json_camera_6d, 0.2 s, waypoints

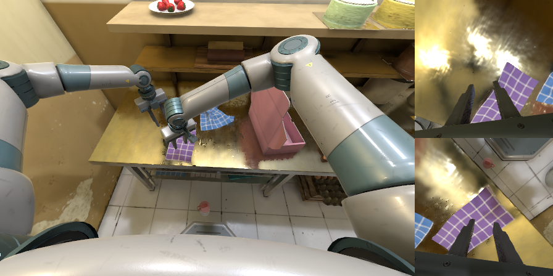R -128 26 714, -12 42 90, -83 45 -32, 42. L -236 -86 793, 9 58 81, 83 -50 26, 42. Base. Head 3 54. Camera 678, 0 -58 -82
{"right": {"position": [-0.128, 0.026, 0.714], "rotation": [0.544, 0.786, -0.293, -0.830, 0.454, -0.324], "gripper": 0.042}, "left": {"position": [-0.236, -0.086, 0.793], "rotation": [-0.556, -0.641, 0.529, 0.826, -0.497, 0.265], "gripper": 0.042}, "base": [0.000, 0.000, 0.000], "head": [0.050, 0.948]}

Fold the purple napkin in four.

{"right": {"position": [-0.114, 0.018, 0.720], "rotation": [0.684, 0.690, -0.237, -0.714, 0.568, -0.409], "gripper": 0.045}, "left": {"position": [-0.238, -0.078, 0.787], "rotation": [-0.695, -0.529, 0.487, 0.708, -0.619, 0.340], "gripper": 0.042}, "base": [0.000, 0.000, 0.000], "head": [0.050, 0.948]}
